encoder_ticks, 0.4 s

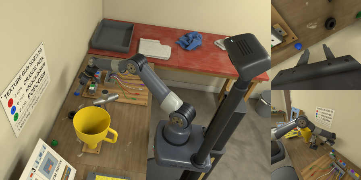R joints 30 67 44 34 58 -42, 703 -250 119, 44 29 -85, -1 95 31, 49. Torso joints 592. Base. Camera 317 823 1186, 1 -73 -68, -99 -11 10
2389,2812,2545,2431,2710,1572,49,592,0,0,2048

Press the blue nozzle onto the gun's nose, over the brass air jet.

2368,2929,2340,2182,2744,1681,49,593,0,0,2048
